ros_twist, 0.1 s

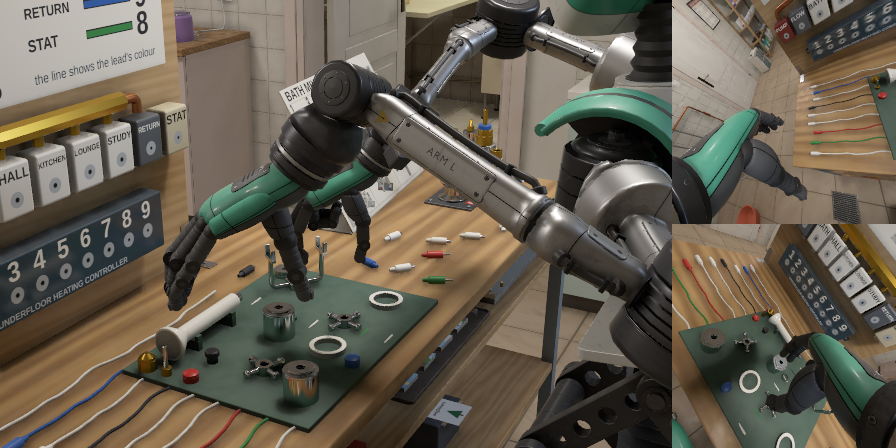R 416 139 155, 0 -2 -100, 88 47 -1, 63, tips 15 8 124, 24 85 125, 6 85 125, -10 40 66, -21 39 60. L 312 494 273, 1 0 -100, -88 -47 -1, 96, tips 15 12 123, 21 -106 124, 4 -106 125, -13 -107 122, -28 -104 102. Base. Camera -152 1139 648, 46 -81 -36, -87 -49 0

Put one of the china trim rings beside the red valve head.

right_twist: {linear: {x: -0.012, y: 0.023, z: -0.167}, angular: {x: 0.01, y: -0.02, z: 0.17}}
right_gripper: {position: 0.063}
right_thumb: {thumb_x: 0.000, thumb_y: 0.000, thumb_z: 0.000}
right_index: {index_x: 0.000, index_y: 0.000, index_z: 0.000}
right_middle: {middle_x: 0.000, middle_y: 0.000, middle_z: 0.000}
right_ring: {ring_x: 0.000, ring_y: 0.000, ring_z: 0.000}
right_little: {little_x: 0.000, little_y: 0.000, little_z: 0.000}
left_twist: {linear: {x: 0.000, y: 0.000, z: 0.000}, angular: {x: 0.00, y: 0.00, z: 0.00}}
left_gripper: {position: 0.096}
left_thumb: {thumb_x: 0.000, thumb_y: 0.000, thumb_z: 0.000}
left_index: {index_x: 0.000, index_y: 0.000, index_z: 0.000}
left_middle: {middle_x: 0.000, middle_y: 0.000, middle_z: 0.000}
left_ring: {ring_x: 0.000, ring_y: 0.000, ring_z: 0.000}
left_little: {little_x: 0.000, little_y: 0.000, little_z: 0.000}
cmd_vel: {linear: {x: 0.000, y: 0.000}, angular: {z: 0.00}}
